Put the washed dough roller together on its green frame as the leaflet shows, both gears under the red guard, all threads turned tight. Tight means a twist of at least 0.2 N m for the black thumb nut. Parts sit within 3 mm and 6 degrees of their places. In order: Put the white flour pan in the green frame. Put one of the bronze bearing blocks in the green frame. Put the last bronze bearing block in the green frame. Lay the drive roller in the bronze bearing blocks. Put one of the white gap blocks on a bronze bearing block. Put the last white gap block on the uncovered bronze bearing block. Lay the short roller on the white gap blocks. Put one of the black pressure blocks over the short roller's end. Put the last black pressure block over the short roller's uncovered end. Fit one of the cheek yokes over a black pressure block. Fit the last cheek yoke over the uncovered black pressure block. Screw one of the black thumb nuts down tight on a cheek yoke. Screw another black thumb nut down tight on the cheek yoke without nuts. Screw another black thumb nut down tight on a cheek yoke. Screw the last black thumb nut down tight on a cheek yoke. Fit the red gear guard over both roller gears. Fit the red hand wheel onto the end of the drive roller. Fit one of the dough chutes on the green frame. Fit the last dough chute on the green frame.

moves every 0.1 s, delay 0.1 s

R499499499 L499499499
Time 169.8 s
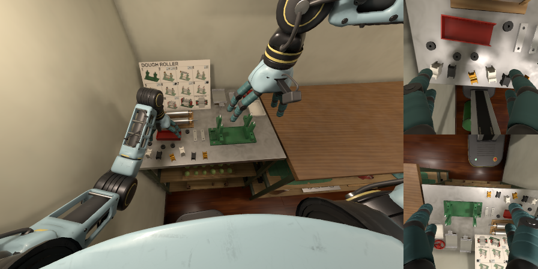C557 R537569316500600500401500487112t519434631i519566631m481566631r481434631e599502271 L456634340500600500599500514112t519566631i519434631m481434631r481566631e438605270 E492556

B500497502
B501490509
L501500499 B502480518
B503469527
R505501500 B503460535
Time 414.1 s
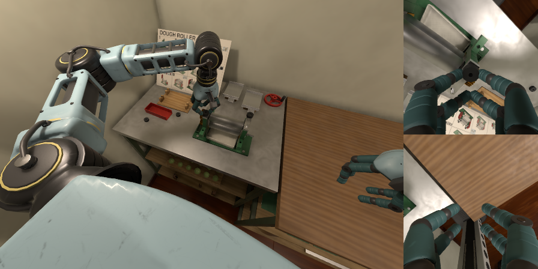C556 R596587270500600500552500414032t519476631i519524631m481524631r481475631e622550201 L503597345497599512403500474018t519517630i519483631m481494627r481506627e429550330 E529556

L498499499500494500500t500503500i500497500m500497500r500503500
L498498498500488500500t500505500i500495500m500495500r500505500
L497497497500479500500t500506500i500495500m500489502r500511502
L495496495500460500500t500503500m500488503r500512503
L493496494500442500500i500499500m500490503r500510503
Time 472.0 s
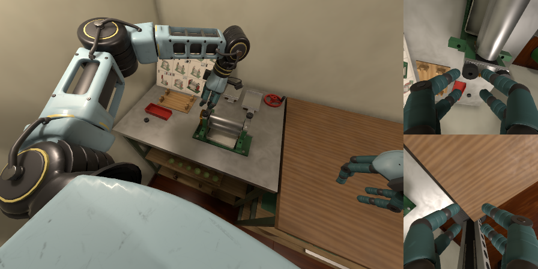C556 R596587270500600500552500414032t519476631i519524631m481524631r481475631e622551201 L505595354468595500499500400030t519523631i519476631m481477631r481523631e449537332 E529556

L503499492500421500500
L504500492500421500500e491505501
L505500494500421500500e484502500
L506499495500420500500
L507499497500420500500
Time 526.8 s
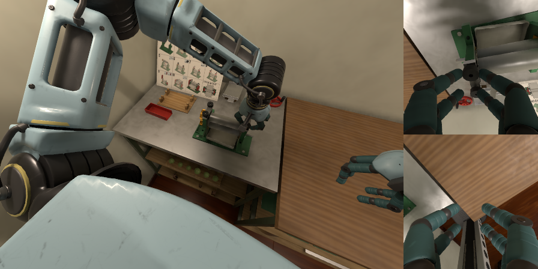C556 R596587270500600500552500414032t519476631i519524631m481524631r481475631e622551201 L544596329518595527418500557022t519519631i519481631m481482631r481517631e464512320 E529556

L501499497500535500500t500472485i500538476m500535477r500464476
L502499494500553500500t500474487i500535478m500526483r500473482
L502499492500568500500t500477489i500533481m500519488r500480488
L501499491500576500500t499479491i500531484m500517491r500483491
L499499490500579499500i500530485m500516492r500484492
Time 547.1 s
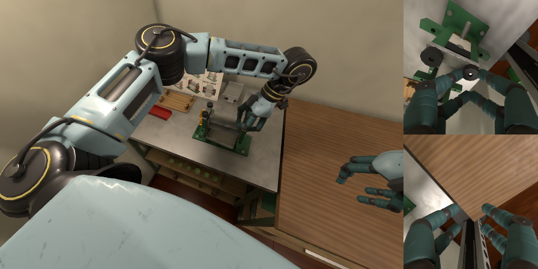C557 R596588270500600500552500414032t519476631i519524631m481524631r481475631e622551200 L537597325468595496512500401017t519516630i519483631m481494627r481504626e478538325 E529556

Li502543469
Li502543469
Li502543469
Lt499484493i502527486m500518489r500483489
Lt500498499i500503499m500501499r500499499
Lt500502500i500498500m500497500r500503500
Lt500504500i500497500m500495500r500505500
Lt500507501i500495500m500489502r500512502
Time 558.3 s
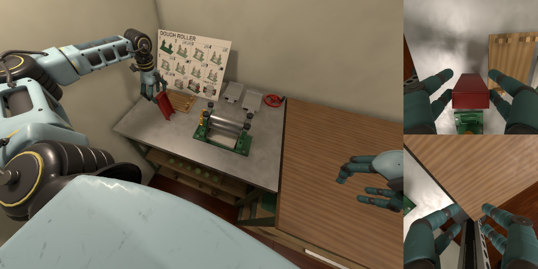C556 R596587270500600500552500414032t519476631i519524631m481524631r481475631e623551201 L448606376500600501543499590052t518534631i519466631m481465631r481535631e403546314 E529556

L508479495m500507499r500493499
hold
Lr500492499
Lm500508499
hold
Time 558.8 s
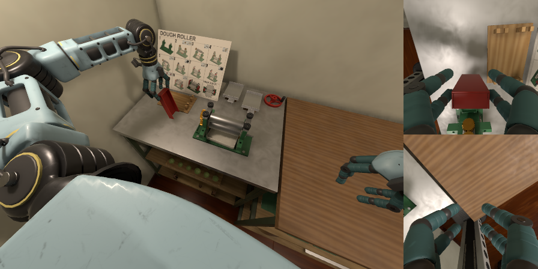C556 R596587270500600500552500414032t519476631i519524631m481524631r481475631e623551201 L453600374500600500543500590052t518534631i519466631m481465631r481535631e404545314 E529556

hold
hold
L508498492501499500500
L518497485502499499500
L532496476503498499500r500491498e501495500
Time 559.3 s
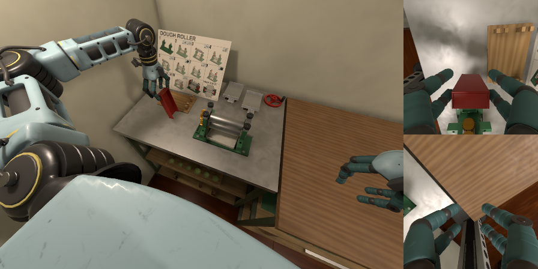C556 R596587270500600500552500414032t519476631i519524631m481524631r481475631e623551201 L453600374500600500543500590052t518534631i519466631m481465631r481535631e404545314 E529556

L542495469504497498500m500509498
L549495464505497498500
L551495462505496498500r500491499
L549497464504497498500
L544500469
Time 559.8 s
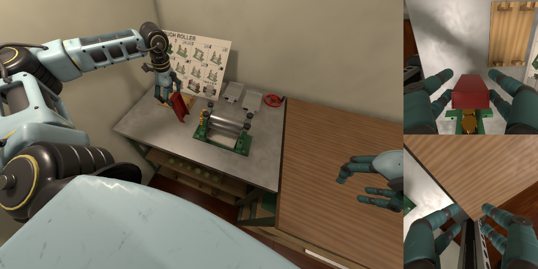C556 R596587270500600500552500414032t519476631i519524631m481524631r481475631e623551201 L469598363501600507540493592052t518534631i519466631m481465631r481535631e405543315 E529556

L537502476501499498500
L530504483m500510499
L524505487e516492510
L519505490r500490499
L513503493
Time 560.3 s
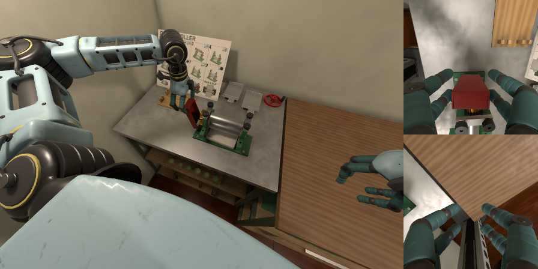C556 R596587270500600500552500414032t519476631i519524631m481524631r481475631e623551201 L482599354502600509538491592052t518534631i519466631m481465631r481535631e411540320 E529556

L507501496
hold
hold
Lm500510500r500489499
hold
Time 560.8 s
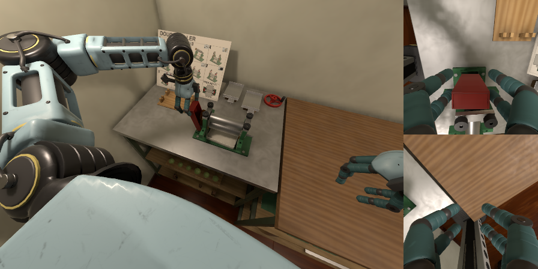C556 R596588270500600500552500414032t519476631i519524631m481524631r481475631e623551201 L487600353503600509538491592052t518534631i519466631m481465631r481535631e413539321 E529556

hold
Lm500511499
hold
L499500499
Lm500512498
Lr500489499
L499499499
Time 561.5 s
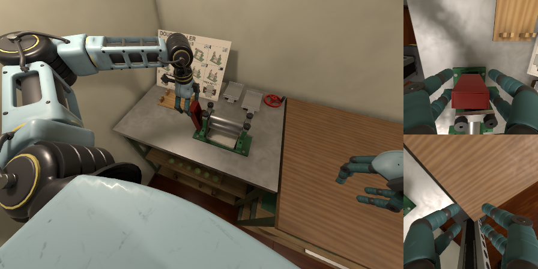C556 R596588270500600500552500414032t519476631i519524631m481524631r481475631e623551201 L487600353503600509537491592052t518534631i519466631m481465632r481534631e413539321 E529556

hold
Lm500512498r500489499
hold
L500500500
L500502500r500488499
L500503500500499500500
L500505499
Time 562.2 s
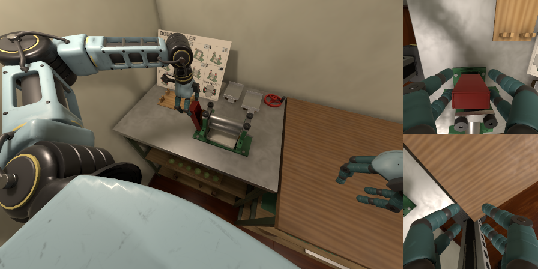C556 R596588270500600500552500414032t519476631i519524631m481524631r481475631e623551201 L487601353503600509538491592052t518534631i519466631m481466631r481535631e413539321 E529556

L499506499
L497505500r500487498
L495502500
L494500499
L495499497
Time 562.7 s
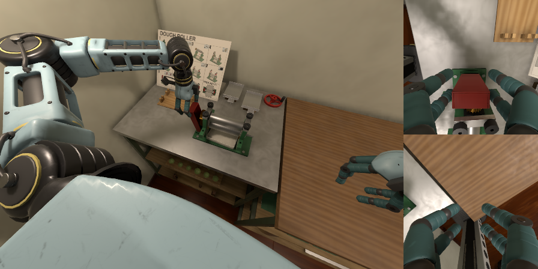C556 R596588270500600500552500414032t519476631i519524631m481524631r481475631e623551201 L486603353503600509537491593052t518534631i519466631m481466631r481535632e413540321 E529556

L499499497500500502500r500487497
L503499498499500504500
L506499500498500506500r500487497
L508499501498500506500
L508499501498500506500m500512498
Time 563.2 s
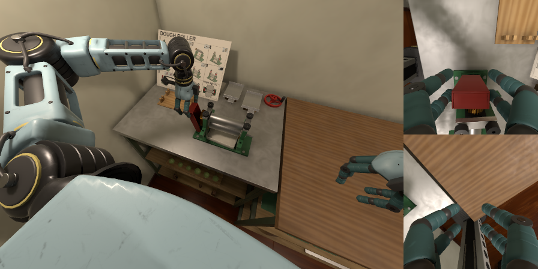C556 R596588270500600500552500414032t519476631i519524631m481524631r481475631e623551201 L486603353501600508537492593052t518534631i519466631m481465631r481535631e415540322 E529556

L508499500499500506500r500487498
L508499499500500507500
L507499498501500507500
L508499498501500507500m500513497
L508499498501500506500r500486498
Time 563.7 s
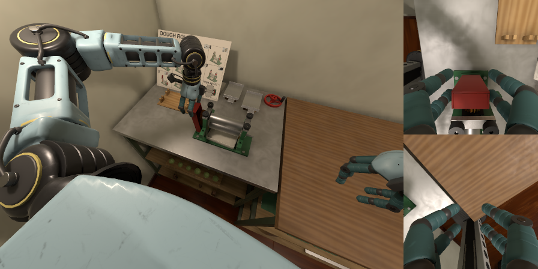C556 R596588270500600500552500414032t519476631i519524631m481524631r481475631e623551201 L489603353491599507537497593052t518534631i519466631m481465631r481535631e422537325 E529556

L508500498501500506500
L507500497502500506500
L507501497502500506500
L507501497502500506500m500513498
L507502497501500505500
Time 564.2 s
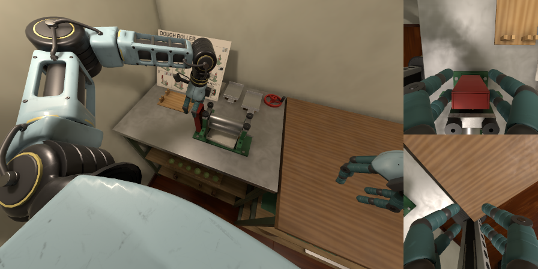C556 R596588270500600500552500414032t519476631i519524631m481524631r481475631e622551201 L492603353482598509537499593052t518534631i519466631m481465631r481535631e429536328 E529556

L505502498
L503503499
L500503499
L500503499
hold
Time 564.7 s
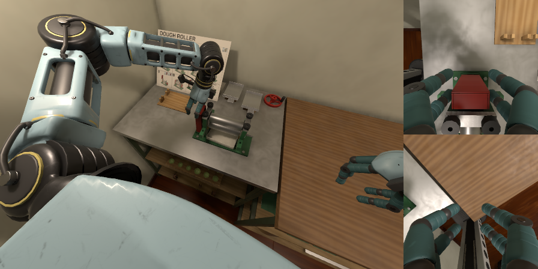C556 R596588270500600500552500414032t519476631i519524631m481524631r481475631e622551201 L494604352477597509537500593052t518534631i519466631m481465631r481535631e433535329 E529556

Lm500514498
hold
hold
Lt500507500i500493500m500506500r500493500
Lm500505500r500494500
Lm500504500r500495500
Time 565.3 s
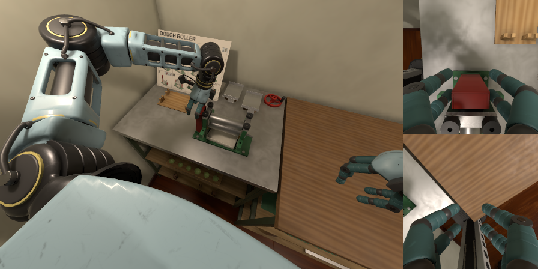C556 R596588270500600500552500414032t519476631i519524631m481524631r481475631e622551201 L494604352478597509537500593058t518537631i519463631m481465631r481535631e434536329 E529556

Lm500503500r500496500
Lm500502500r500498500
Lm500501500r500499500
Lm500500501r500499500
Lm500499500r500501500
Lm500498500r500501500
Lm500498500r500502500
Lm500497500r500503500
Lm500496500r500504500
hold
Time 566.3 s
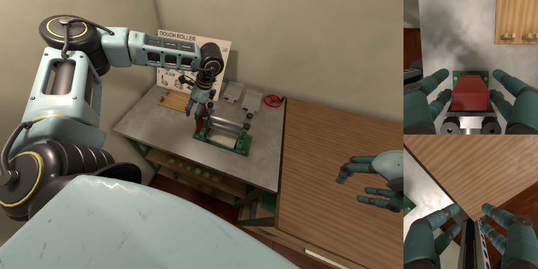C556 R596588270500600500552500414032t519476631i519524631m481524631r481475631e622551201 L494604352477597509537500593065t518541631i519459631m481462631r481537631e433536329 E529556

Lr500503500
hold
hold
hold
hold
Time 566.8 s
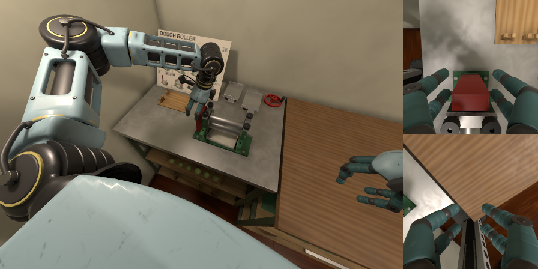C556 R596588270500600500552500414032t519476631i519524631m481524631r481475631e622551201 L494604352477597509537500593065t518541631i519459631m481459631r481541631e434536329 E529556

B500500501
B499500509
B498499524
B497499540
B496498553
B496498563
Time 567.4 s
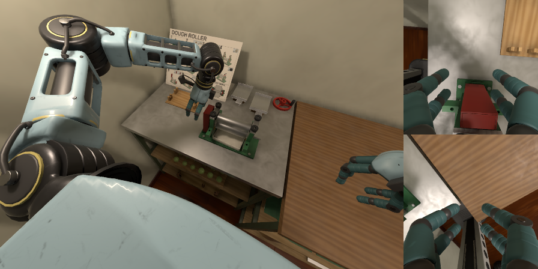C556 R596588270500600500552500414032t519476631i519524631m481524631r481475631e622551198 L494604352477597509537500593065t518541631i519459631m481459631r481541631e435536331 E529556

B495498569
B495498572
B495498571
B495498566
B496498556
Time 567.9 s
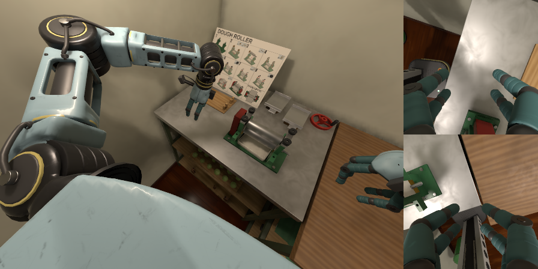C556 R596588270500600500552500414032t519476631i519524631m481524631r481475631e622551198 L494604352478597509537500593065t518541631i519459631m481459631r481541631e436536331 E529556

B497499544
B498499529
B499500514
B501499510
B503498519
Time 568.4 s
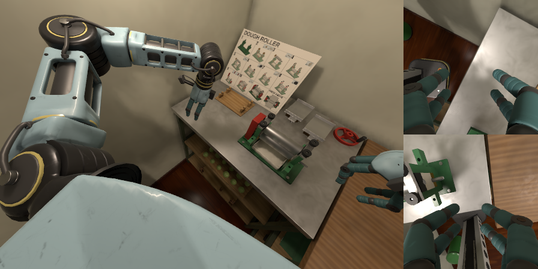C556 R596588270500600500552500414032t519476631i519524631m481524631r481475631e623551201 L494604352478597509537500593065t518541631i519459631m481459631r481541631e434536329 E529556

B505495536
B507494550
B508493561
B509492568
B510492572
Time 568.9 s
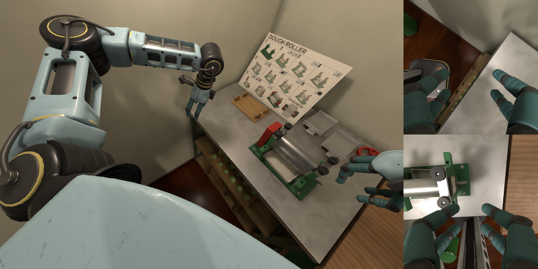C556 R596588271500600500552500414032t519476631i519524631m481524631r481475631e622551201 L494604352477597509537500593065t518541631i519459631m481459631r481541631e433536329 E529556

B510492571
B509492566
B508493557
B507495546
B504497531
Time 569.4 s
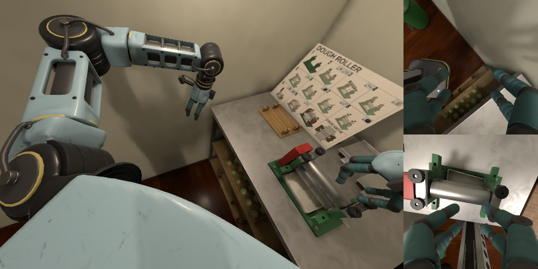C556 R596588270500600500552500414032t519476631i519524631m481524631r481475631e622551198 L494604352478597509537500593065t518541631i519459631m481459631r481541631e435536330 E529556

B502498515
hold
hold
hold
L499500500
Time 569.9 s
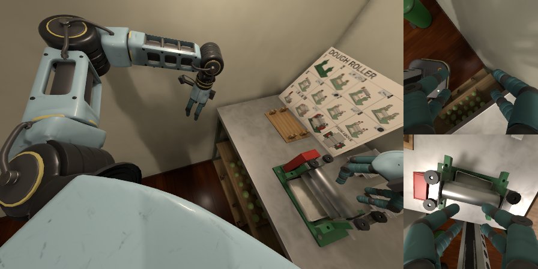C556 R596588270500600500552500414032t519476631i519524631m481524631r481475631e622551201 L494604352478597509537500593065t518541631i519459631m481459631r481541631e433536329 E529556

hold
hold
hold
hold
E487500
E461500
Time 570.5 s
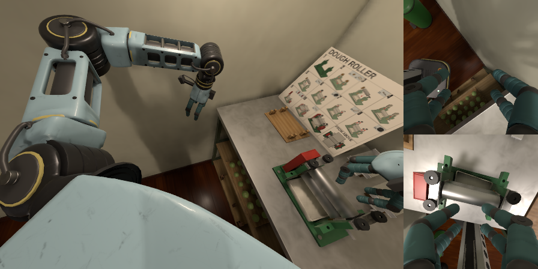C556 R596588270500600500552500414032t519476631i519524631m481524631r481475631e622551201 L494604352477597509537500593065t518541631i519459631m481459631r481541631e433536329 E529556

E426500
E395500
E375500
E370500
E382500
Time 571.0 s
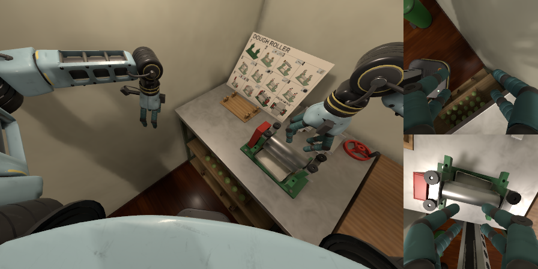C556 R570588309500600500584500446032t519476631i519524631m481524631r481475631e624551258 L442604337476597498493500600065t518541631i519459631m481459631r481541631e398536290 E502556

E409500
E445500
hold
hold
hold
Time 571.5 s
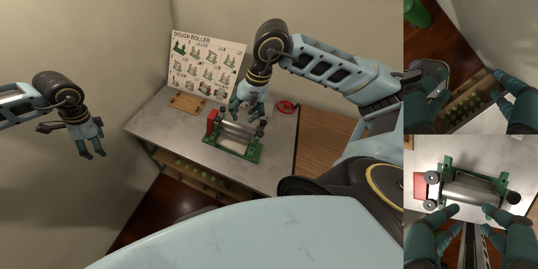C556 R536588329500600500598500481032t519476631i519524631m481524631r481475631e605551302 L407604308478597489456500590065t518541631i519459631m481459631r481541631e384536247 E480556

hold
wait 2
R501491500t500498500i500502500m500503500r500498500 L500489499501500499500
R504485502501499500500 L501477500502500497500
R512488508503498500500i500502500 L504465503505500491500
R523498515505496500500m500501500 L506459506508500485500
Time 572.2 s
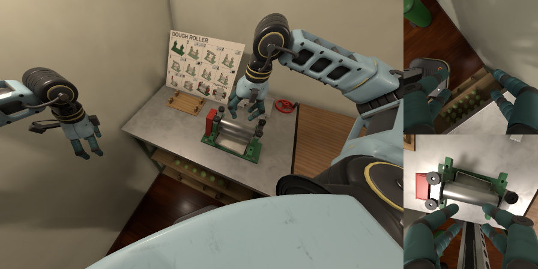C557 R536585330500600501598500482035t519474631i519526631m481526631r481474631e605551303 L407601307480597490455500589065t518541631i519459631m481459631r481541631e383535245 E480556

R535510525507493501500 L507462507508500483500
R546518533510491501500 L506469506507500484500
R555523540512490501500 L504480503505500489500
R560526544513489501500
R563528546514489501500
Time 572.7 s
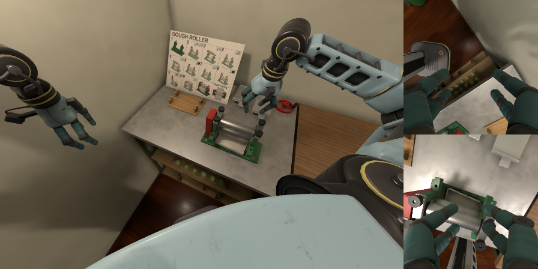C556 R551590342497599511600503493036t519474631i519526631m481527631r481474631e612550293 L409588310499600500455500589065t518541631i519459631m481459631r481541631e381534239 E480556

R564528546514488501500
R564528546514488500500
R565528546515488500500
R564528546515488501500
R565528547515488501500
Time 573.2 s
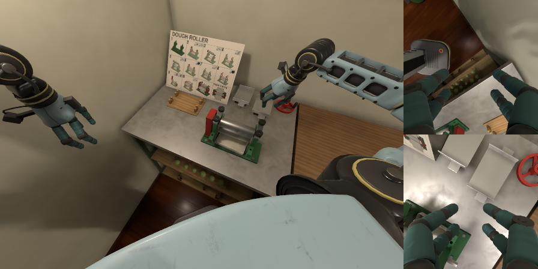C556 R573600360493596526600505508036t519474631i519526631m481527631r481473631e618548281 L409588310500600500455500589065t518541631i519459631m481459631r481541631e380534239 E480556

R565528547515489501500
R564528547515489500500
R564528546515489500500
R563528545515489500500
R559526542514490500500
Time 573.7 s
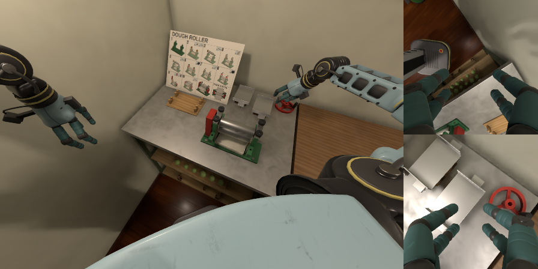C556 R600613381484589542596505527036t519474631i519526631m481527631r481473631e618549282 L409588310500600500455500589065t518541631i519459631m481459631r481541631e380534239 E480556

R552523538513491500500 L500499499
R541518530511493500500
R530514521508495500500
R517508512
L499500498
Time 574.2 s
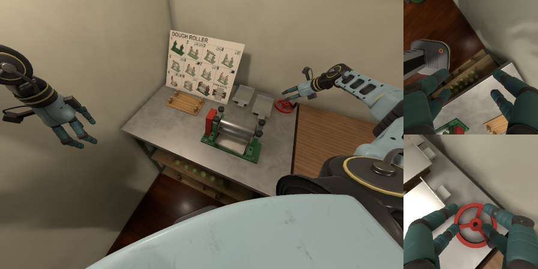C557 R618621394478583552592501538036t519474631i519526631m481527631r481473631e612556292 L409588310500600500455500589065t518541631i519459631m481459631r481541631e380534238 E480556

R502500502
hold
hold
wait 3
L499500498
hold
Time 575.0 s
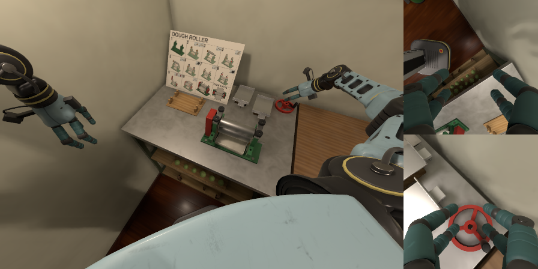C557 R619622395478582553592501538036t519474631i519526631m481527631r481473631e611557294 L409588310500600500455500589065t518541631i519459631m481459631r481541631e380534239 E480556

hold
R499506499
R498514499501500499500 L499500499
R498520499
R498523498
R499521498
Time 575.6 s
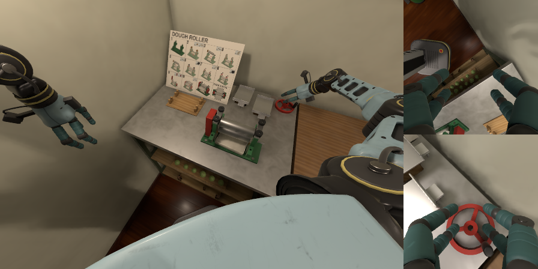C557 R619626395478582553592500538036t519474631i519526631m481527631r481473631e610559295 L409588310500600500455500589065t518541631i519459631m481459631r481541631e380534239 E480556

R499518498
R499511499
hold
hold
hold
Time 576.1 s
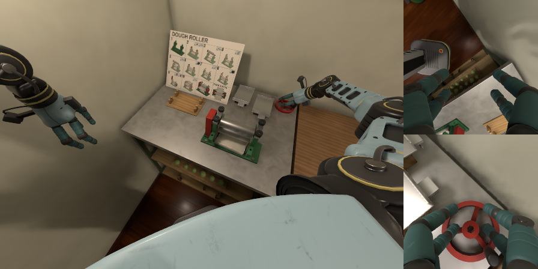C557 R619632395478582553592500538036t519474631i519526631m481527631r481473631e609561297 L409588310500600500455500589065t518541631i519459631m481459631r481541631e380534238 E480556

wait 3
R499498498
hold
R499498498
hold
hold
Rt500505500i500494500m500494500r500507500
Rt500503500i500495499m500495499r500506499
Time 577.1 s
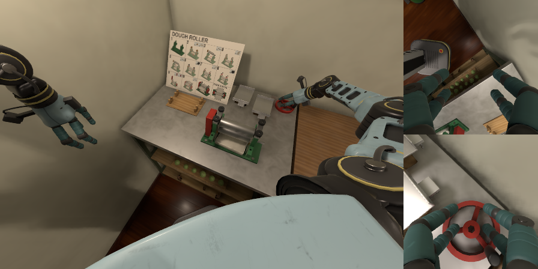C557 R619632395478582553592499538036t519474631i519526631m481527631r481474631e609561296 L409588310500600500455500589065t518541631i519459631m481459631r481541631e380534239 E480556

Rt500513496i500479493m500479493r500522492
Rt500504500i500496500m500495500r500506500
Rt500503501i500498501m500502501r500498501
Rt500500502i500502503
R499499499t500500501i500500501m500497499r500503499
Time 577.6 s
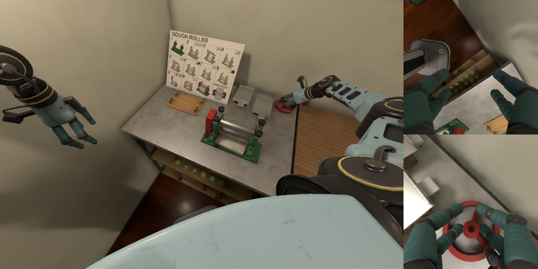C556 R619632395478582553592499538018t519482631i519517630m481521631r481480631e609561296 L409588310500600500455500589065t518541631i519459631m481459631r481541631e380534239 E480556

Rt500514494i500479491m500476491r500524490
Rt500525487i500464478m500460478r500540477
Rt500527484i500462472m500457471r500543470
Rt500515491i500477483m500462476r500539475
Rt500508496i500486491m500469484r500531483
Rt500502499i500495497m500477491r500523490
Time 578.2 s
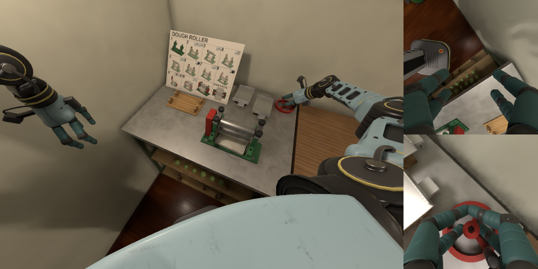C557 R618632395478582553592500538000t519492627i519502625m481518630r481483630e609561296 L409588310500600500455500589065t518541631i519459631m481459631r481541631e380534238 E480556

Rt500496501i500504501m500487495r500514495
Rt500490503i500513504m500497499r500504499
Rt500491503i500513504m500496499
Rt500497501i500504502m500490497r500510497
Rt500512495i500484492m500475489r500525488
Rt500524488i500467479m500460476r500540475
Rt500525485i500466473m500456468r500544467
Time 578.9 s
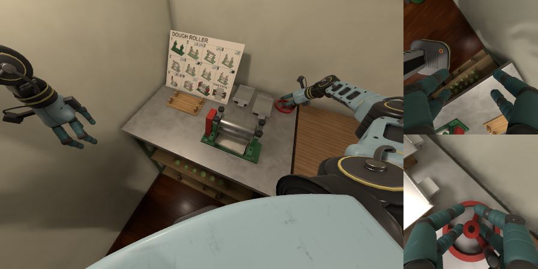C557 R618632395478582553592499538007t519486628i519509627m481519631r481483631e609561296 L409588310500600500455500589065t518541631i519459631m481459631r481541631e380534239 E480556

R499497499t500515491i500478484m500460474r500540473
R499487499t500509495i500487491m500467482r500533481
R499476498t500503499i500495497m500475489r500525488
R497466493t500497502i500504502m500484494r500516494
R495465485t500491504i500513505m500494498r500507498
